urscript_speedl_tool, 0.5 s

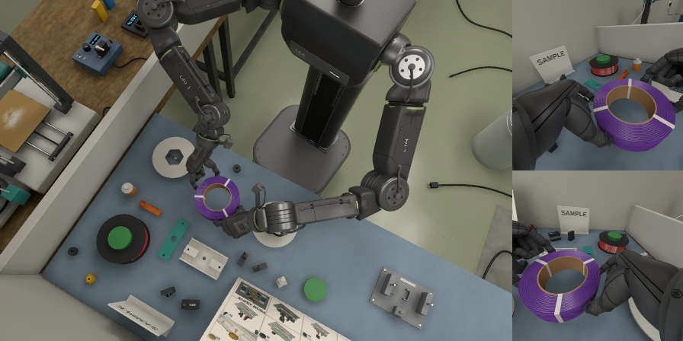R -136 938 269, 26 84 -48, -86 -2 -51, 37, tips 8 5 105, 11 73 106, 5 37 57, -8 34 52, -17 33 47. L -76 939 176, -31 84 44, 83 1 56, 44, tips 8 -1 104, 11 -77 105, 5 -36 59, -8 -34 52, -18 -33 47. Base. Camera 1027, 1 95 31, 100 -1 0

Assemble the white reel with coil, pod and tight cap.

speedl(in_tool([0.134, -0.099, 0.053, 0.13, 0.01, -0.20]), a=5) # right
rq_move(131) # right
set_thumb([0.000, -0.017, 0.000]) # right
set_index([-0.002, 0.018, 0.001]) # right
set_middle([0.000, 0.001, 0.001]) # right
set_ring([0.001, 0.002, -0.001]) # right
set_little([-0.001, 0.002, -0.003]) # right
speedl(in_tool([-0.106, 0.116, -0.103, 0.13, 0.01, -0.22]), a=5) # left
rq_move(167) # left
set_thumb([0.000, 0.000, 0.000]) # left
set_index([-0.002, 0.001, 0.000]) # left
set_middle([0.000, 0.000, -0.003]) # left
set_ring([0.000, 0.000, 0.000]) # left
set_little([0.000, 0.000, 0.000]) # left
set_base([0.000, 0.000, 0.000])
